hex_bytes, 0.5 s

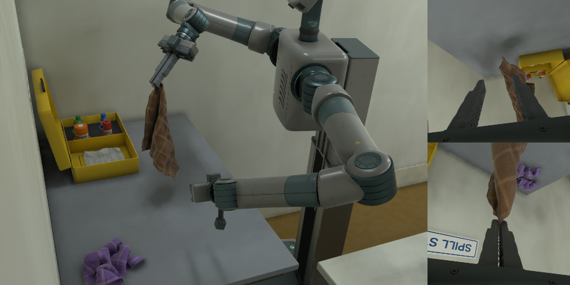R -167 591 1424, -49 61 -63, 79 0 -61, 3. L -4 816 1165, -26 50 83, -95 0 -30, 50. Base. Camera 1045, 2 49 87, 100 -4 0

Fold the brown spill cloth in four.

73186B6D67817AC794F918008008008008008009C8800800800
